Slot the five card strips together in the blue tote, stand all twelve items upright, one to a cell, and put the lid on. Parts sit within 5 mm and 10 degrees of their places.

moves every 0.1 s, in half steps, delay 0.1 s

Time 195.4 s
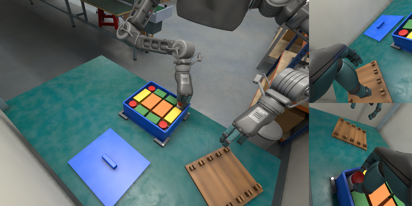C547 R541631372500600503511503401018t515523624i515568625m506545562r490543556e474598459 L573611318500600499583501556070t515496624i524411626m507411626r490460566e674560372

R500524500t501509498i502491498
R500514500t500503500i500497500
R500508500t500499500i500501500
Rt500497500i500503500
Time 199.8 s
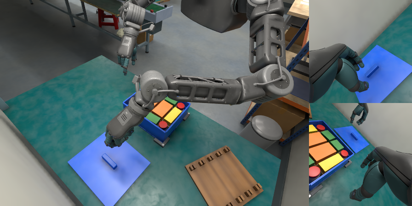C547 R474613409501600502464502407047t515504624i515589625m506543574r490540566e468588518 L475622316500600501576499565037t515479624i524428625m506427625r490460566e584575344

R410500539 L445564464499470502500i500500499m500501500r500500501
R413500538 L469562477497482501500i500498500m500498500r500500501
R416500536500502500500 L488550492
R434500528 L499530497m500499500
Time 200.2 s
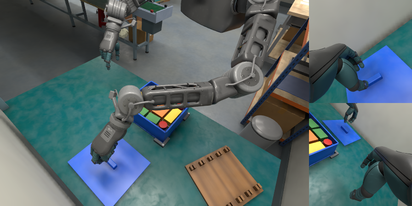C547 R454613417501600502463502407047t515504624i515589625m506543574r490540566e466584528 L467634311500600500565500576036t515479625i524428625m506428625r490460566e572577349

R455500518
R477500509499500502500
hold
hold
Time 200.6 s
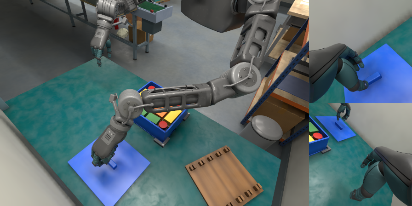C547 R448613420500600501463501407047t515504624i515589625m506543574r490540566e466583530 L467635311500600500565500576036t515479625i524428625m506427625r490460566e572578350

R501500498 L500500500
hold
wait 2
R501500498
hold
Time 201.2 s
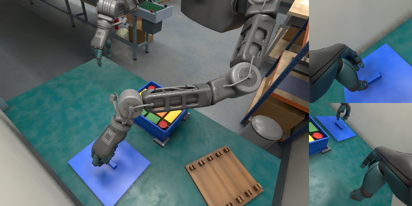C547 R448613420500600501463501407047t515504624i515589625m506543574r490540566e466583530 L467635311500600500565500576036t515479625i524428625m506427625r490460566e572578350

hold
hold
L500514500
L498530499
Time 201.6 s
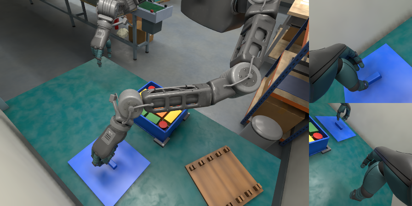C547 R448613419500600501463501407047t515504624i515589625m506543574r490540566e466583530 L467636311500600500565500576036t515479625i524428625m506427625r490460566e572578350

L500544500
L500548500t500494500i500504500m500505500
L500544500
L498534499i500504500m500505500
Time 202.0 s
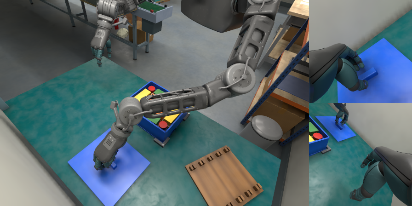C547 R448613419500600501463501407047t515504624i515589625m506543574r490540566e466583530 L467646311500600500565500576029t515475625i524430625m506431625r490460566e570581353

L500522500t500495500i500504500m500505500
L500512500t500496500i500504500m500505500
L500504500t500496500i500504500m500505500
Lt500496500i500504500m500505500
